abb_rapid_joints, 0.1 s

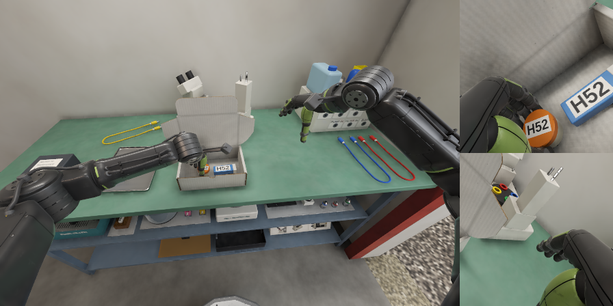R joints 68 57 -45 109 63 -75 28, 544 -254 211, 20 7 -98, 94 26 21, 96, tips 15 -12 123, 21 106 124, 4 106 125, -13 107 122, -28 104 102. L joints 75 24 -84 95 42 -78 72, 555 46 29, 0 0 -100, -100 1 0, 40, tips 15 -18 124, 22 -74 126, 4 -71 125, -13 -66 122, -28 -69 109. Torso joints 321. Base. Camera 106 -10 516, 73 -8 -68, -10 -99 0
T_ROB_R: MoveAbsJ [67.7,57.4,-44.7,108.9,63.5,-74.5,27.9], vmax, fine, tool0;
T_ROB_R: g_MoveTo 96.0;
T_ROB_R: Set_thumb [15.0,-12.1,123.1];
T_ROB_R: Set_index [21.1,105.7,124.2];
T_ROB_R: Set_middle [4.0,106.4,125.3];
T_ROB_R: Set_ring [-12.5,106.7,121.6];
T_ROB_R: Set_little [-28.2,104.4,102.2];
T_ROB_L: MoveAbsJ [75.4,24.3,-84.0,94.6,41.9,-78.2,72.3], vmax, fine, tool0;
T_ROB_L: g_MoveTo 39.5;
T_ROB_L: Set_thumb [14.5,-18.4,124.4];
T_ROB_L: Set_index [21.5,-74.4,125.5];
T_ROB_L: Set_middle [4.1,-71.3,125.2];
T_ROB_L: Set_ring [-12.9,-66.2,121.5];
T_ROB_L: Set_little [-27.7,-68.5,109.5];
Set_torso [320.9];
Set_base [0.0,0.0,0.0];

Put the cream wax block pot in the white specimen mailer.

T_ROB_R: Set_thumb [14.9,-12.0,123.1];
T_ROB_R: Set_index [21.1,105.6,124.3];
T_ROB_R: Set_middle [3.9,106.3,125.3];
T_ROB_R: Set_ring [-12.6,106.7,121.6];
T_ROB_R: Set_little [-28.2,104.3,102.2];
T_ROB_L: g_MoveTo 46.6;
T_ROB_L: Set_thumb [14.5,-14.4,124.4];
T_ROB_L: Set_index [21.5,-79.4,125.5];
T_ROB_L: Set_middle [4.1,-76.3,125.2];
T_ROB_L: Set_ring [-12.8,-72.2,121.5];
T_ROB_L: Set_little [-27.7,-74.5,109.5];
